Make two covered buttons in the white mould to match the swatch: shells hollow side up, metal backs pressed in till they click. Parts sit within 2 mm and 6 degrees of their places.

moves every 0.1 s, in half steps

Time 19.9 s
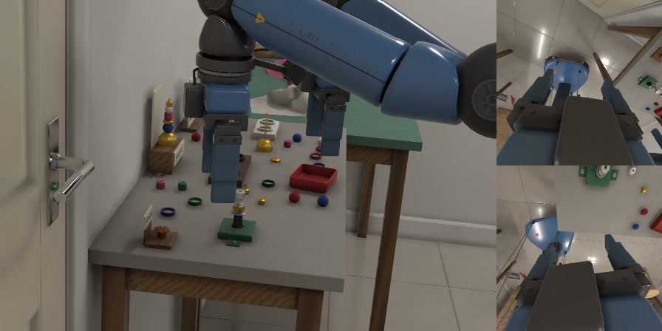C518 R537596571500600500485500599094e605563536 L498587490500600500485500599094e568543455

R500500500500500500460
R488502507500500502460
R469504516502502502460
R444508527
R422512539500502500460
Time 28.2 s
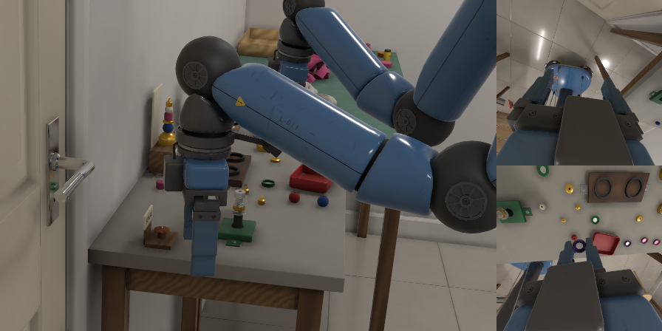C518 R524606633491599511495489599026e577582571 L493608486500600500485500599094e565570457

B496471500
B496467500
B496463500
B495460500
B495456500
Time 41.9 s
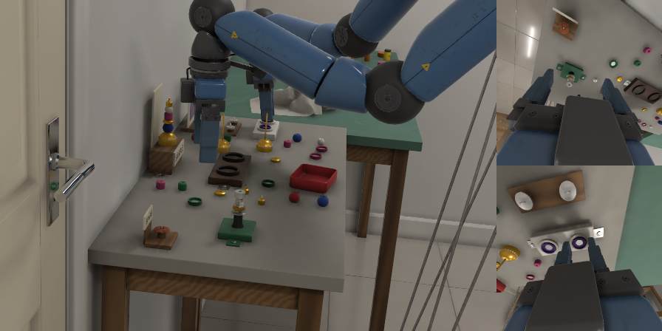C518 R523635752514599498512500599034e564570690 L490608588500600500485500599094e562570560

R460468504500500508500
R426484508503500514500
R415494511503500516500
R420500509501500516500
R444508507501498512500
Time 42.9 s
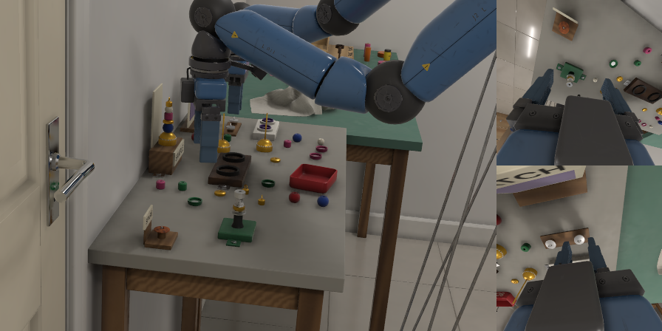C518 R501634754500600500511500599034e554560696 L490608588500600500485500599094e562570560

R500512500500500502496
R500526500
R502528500
R500520500
R502512498
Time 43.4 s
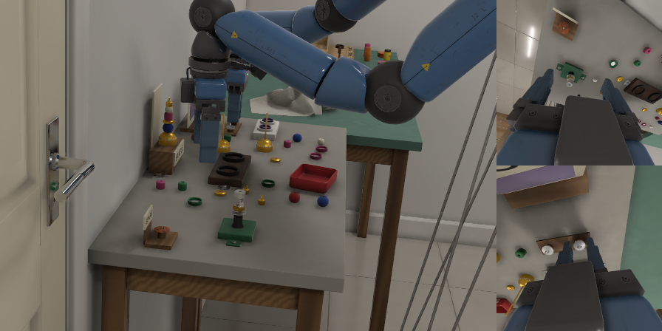C518 R501640754500600500511500599030e553558697 L490608588500600500485500599094e562570560

hold
R500500500
R500500500500500500489
hold
hold
hold
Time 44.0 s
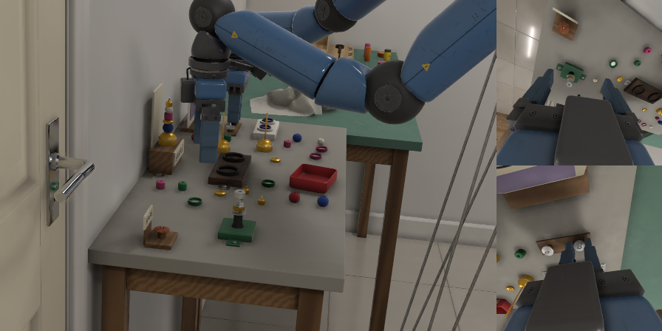C518 R501640754500600500511500599022e553558697 L490608588500600500485500599094e562570560

R500478502500500500494
R506460500
R532460496
R562470492
R577486489
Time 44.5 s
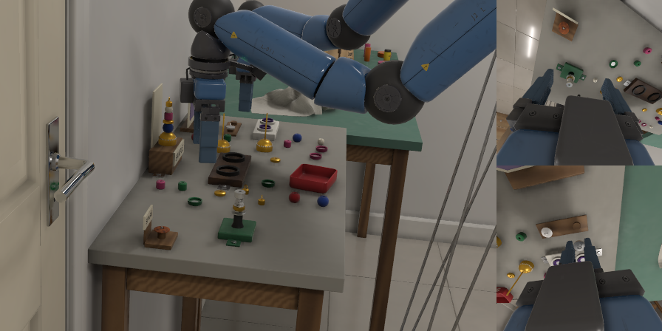C518 R510632753499600500511500599021e560567693 L490608588500600500485500599094e562570560

R581498489
R566502492
R542502495
R520502499
hold
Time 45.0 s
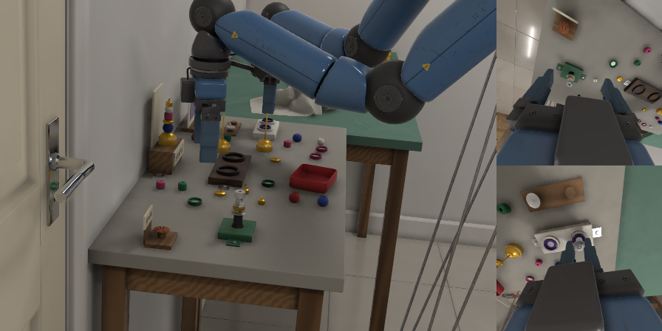C518 R523632752499600500511500599021e569575687 L490608588500600500485500599094e562570560

hold
hold
R500508498
R500518498
R500520498
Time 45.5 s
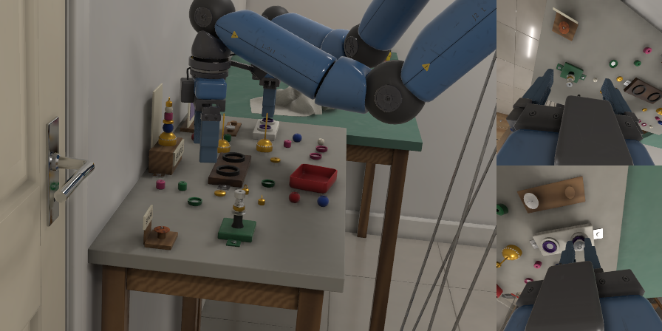C518 R523635752500600500511500599021e569575687 L490608588500600500485500599094e562570560

R500514500
R500510500
R500506500500500500510
R500502500500500500507
hold
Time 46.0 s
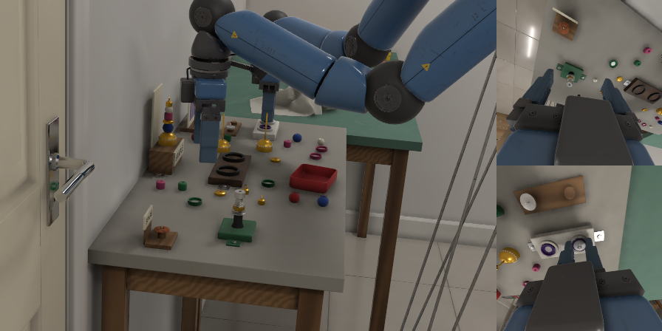C518 R522637752500600500511500599031e569575687 L490608588500600500485500599094e562570560

hold
hold
hold
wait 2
R502484498
R502472498500500500472
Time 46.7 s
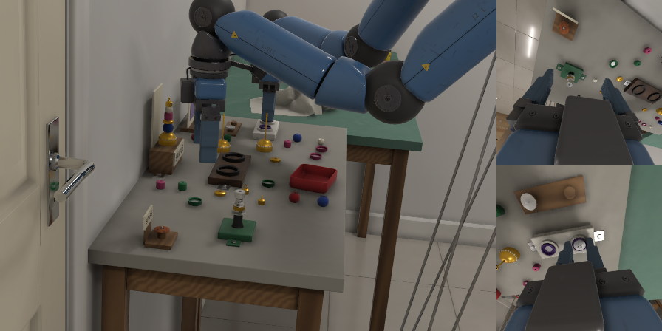C518 R523636752500600500511500599028e569575687 L490608588500600500485500599094e562570560

R500478500
hold
hold
hold
hold
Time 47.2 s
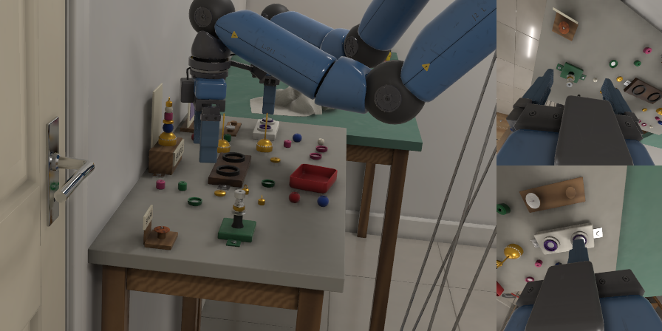C518 R522633752500600500511500599000e569575687 L490608588500600500485500599094e562570560

hold
R502506500
R500514500
R500512500
hold
hold
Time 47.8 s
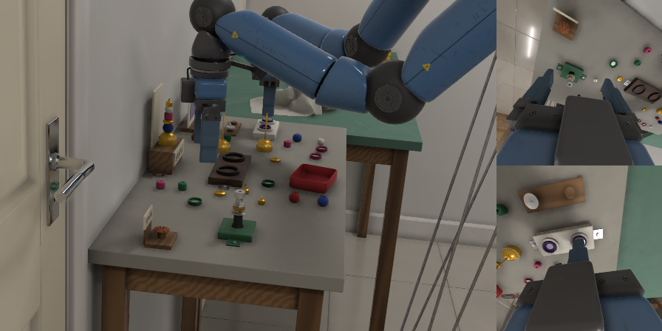C518 R523634752500600500511500599000e569575687 L490608588500600500485500599094e562570560

hold
R500512498
R500520498
R500526498
R502534498
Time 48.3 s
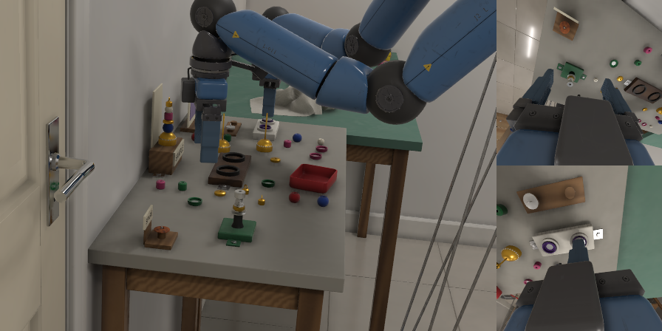C518 R523635752499600501511500599000e569574687 L490608587500600500485500599094e562570560

R500540500
R500544500
R500546500
hold
hold
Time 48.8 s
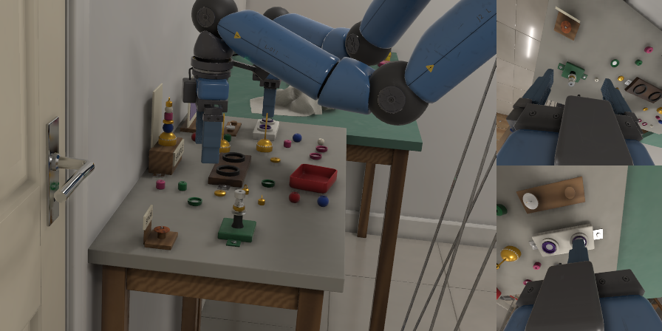C518 R523635752499600501511499599000e569574688 L491608587500600501485499599094e562570560

R500518498
R498494498498500498534
R485482491
R471474482
R448480465
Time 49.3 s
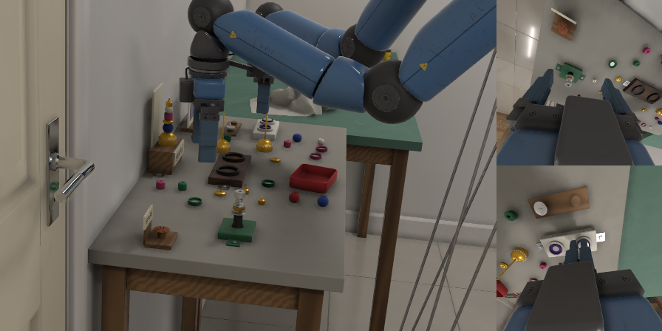C518 R518632750500600500511500599015e568575687 L489608589500600500485500599094e562570560

R427490452
R419498453
R425504460500502500500
R448514473
R473520486
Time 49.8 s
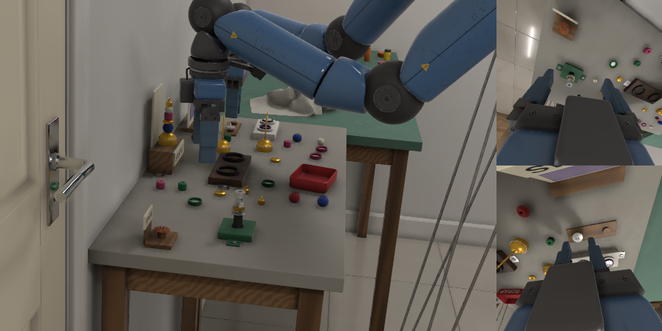C518 R500633739500600500512500599034e559571684 L489608588500600500485500599094e562570560

R492512494
hold
hold
hold
R502514500500500500496
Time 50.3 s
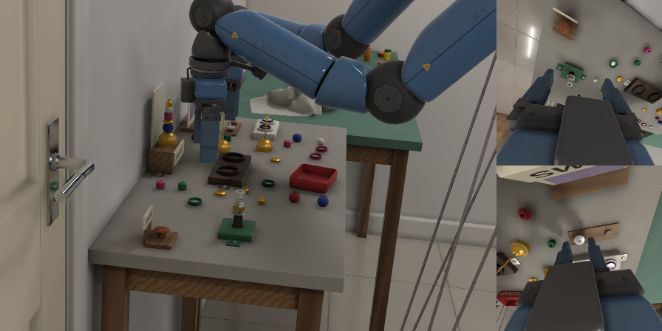C518 R499634739500600500512500599034e558571684 L490608588500600500485500599094e562570560

R502526500
R502530498
R502522498
R502512498
R502504500
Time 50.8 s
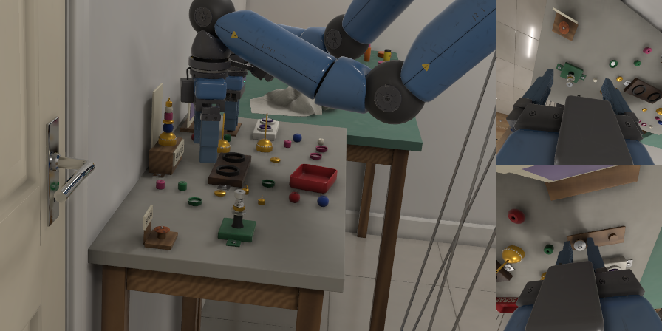C518 R500640738500600500512500599030e558571684 L490608588500600500485500599094e562570560

hold
R500500500500500500489
hold
hold
hold
R500478500500500500494
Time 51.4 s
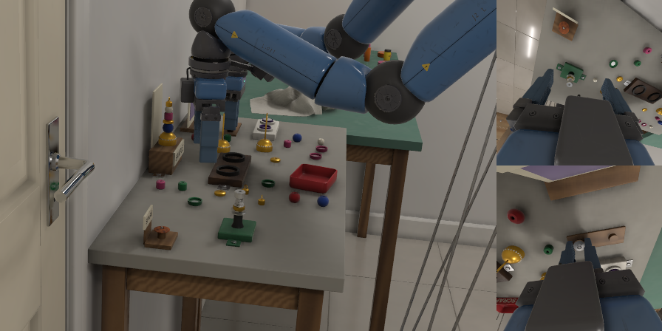C518 R500640738500600500512500599021e558571684 L490608588500600500485500599094e562570560

R506460500
R532460496
R562470492
R578486491
R580498491
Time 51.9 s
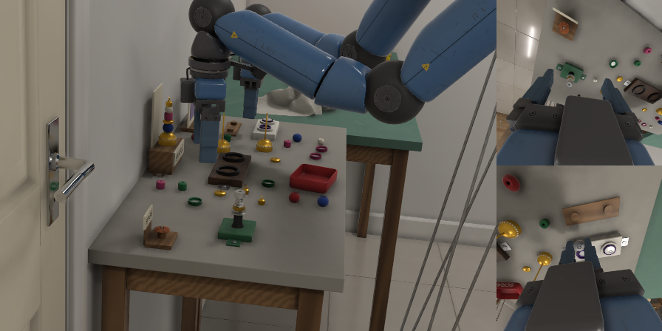C518 R513632737500600500512500599021e567577679 L490608588500600500485500599094e562570560

R564502492
R542502495
R520502499
hold
hold
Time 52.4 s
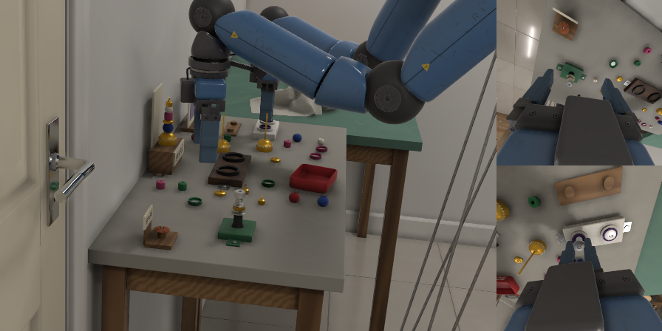C518 R521633736500600500512500599021e573581676 L490608588500600500485500599094e562570560

hold
R500508498
R500516498
R500518500
R500514500
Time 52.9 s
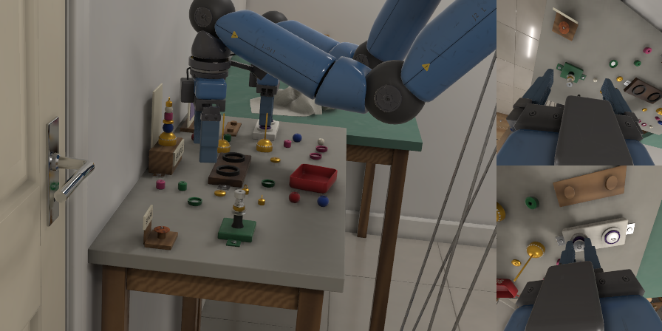C518 R521636736500600500512500599021e573581676 L490608588500600500485500599094e562570560

R500510500
R500506500500500500510
R500502500500500500507
hold
hold
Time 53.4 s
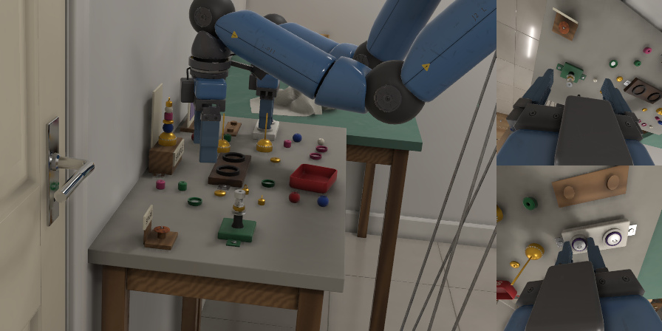C518 R521637736500600500512500599029e573581676 L490608588500600500485500599094e562570560

hold
hold
R502500500
hold
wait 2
R500484500
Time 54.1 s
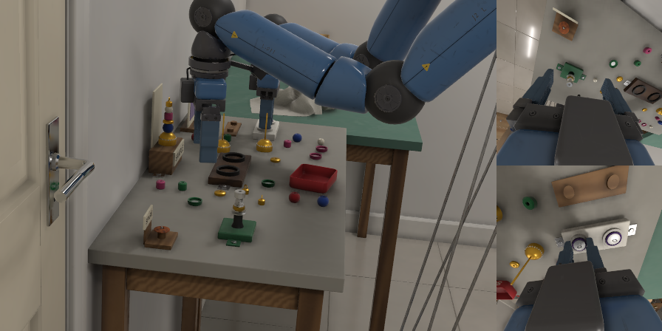C518 R521637736500600500512500599028e573581676 L490608588500600500485500599094e562570560

R500472500500500500472
R500478500
hold
hold
hold
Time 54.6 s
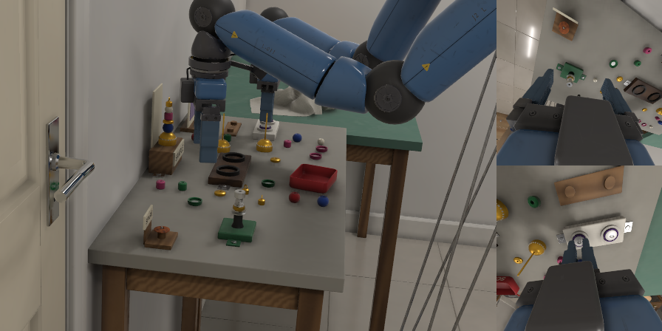C518 R521633736500600500512500599007e573581676 L490608588500600500485500599094e562570560

hold
hold
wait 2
R500506500
R500514500
R500512500
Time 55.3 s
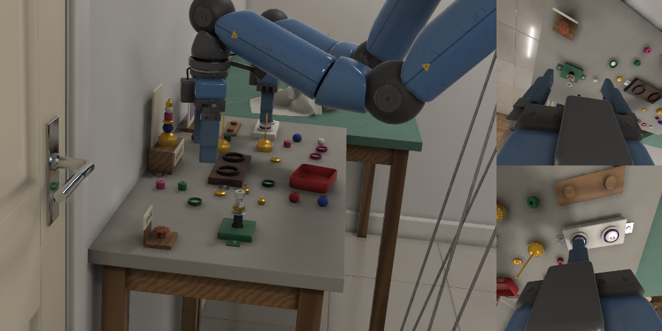C518 R521635736500600500512500599000e573581676 L490608588500600500485500599094e562570560

hold
hold
hold
R500512498
R500520498
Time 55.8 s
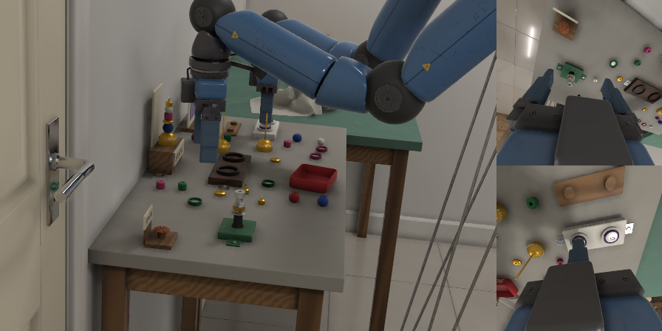C518 R521635736500600500512500599000e573581676 L490608588500600500485500599094e562570560

R500526498
R500534498
R500540500
R500544500
R500546498
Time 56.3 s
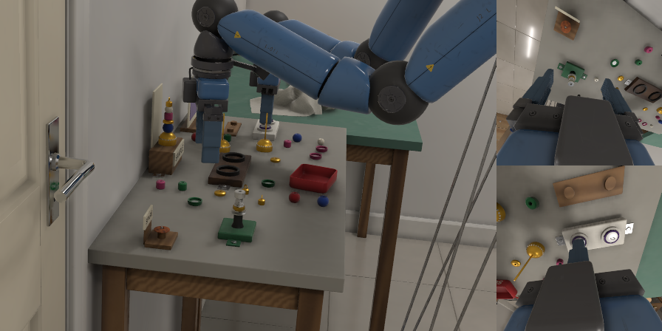C518 R521635736499600501512499599000e573581676 L491608587500600501485499599094e562570560

hold
hold
R500526498
R502502500498500498540
R504464504498500498540
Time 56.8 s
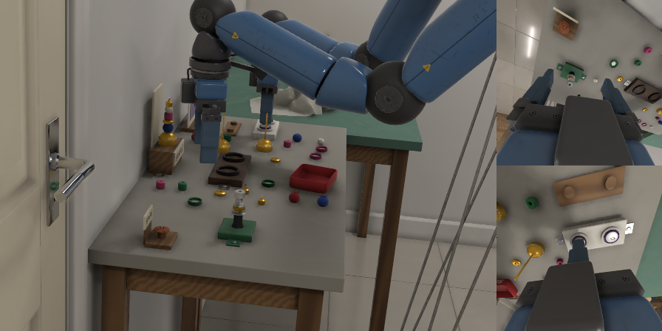C518 R521634736500600500512500599000e573581676 L490608588500600500485500599094e562570560

R511426509498500500540
R525414521500500500540
R536426528500500500540
R530450528500500500540
R519472523500500500540
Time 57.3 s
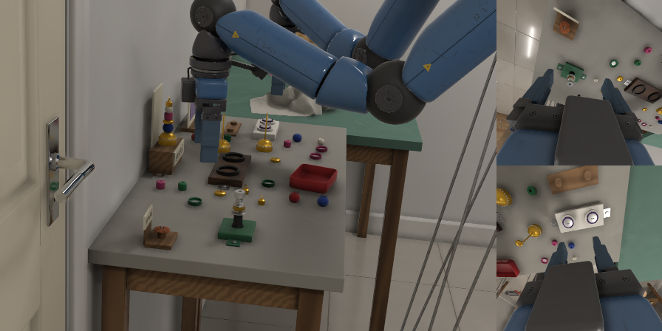C518 R527616742500600500512500599058e573579680 L490608588500600500485500599094e562570560

R507488512500500500540
R500496504500500500529
hold
hold
hold
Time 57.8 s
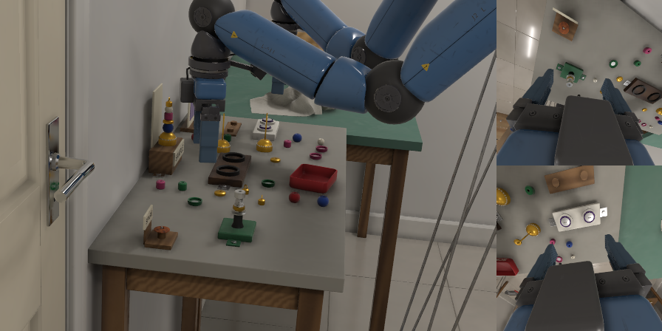C518 R528615743500600500511500599094e573579681 L490608588500600500485500599094e562570560

hold
hold
hold
hold
hold
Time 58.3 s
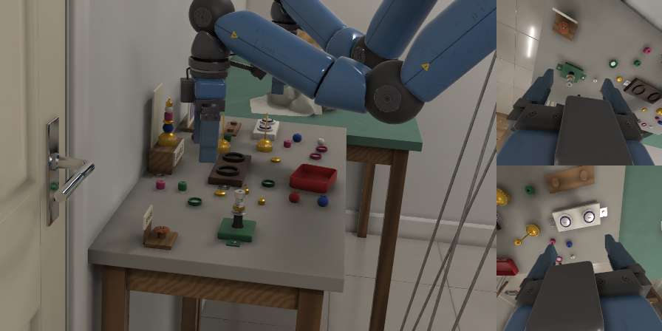C518 R528615743500600500511500599094e573579681 L490608588500600500485500599094e562570560

hold
hold
hold
hold
hold
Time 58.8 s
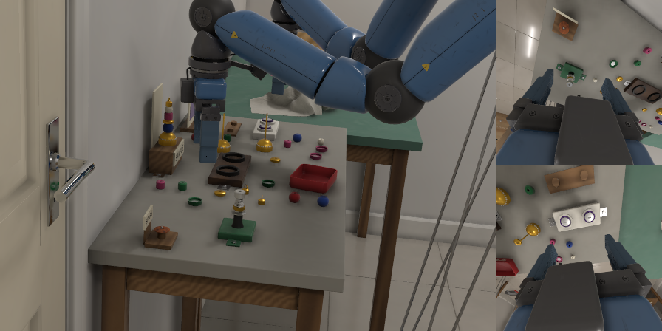C518 R528615743500600500511500599094e573579681 L490608588500600500485500599094e562570560

done
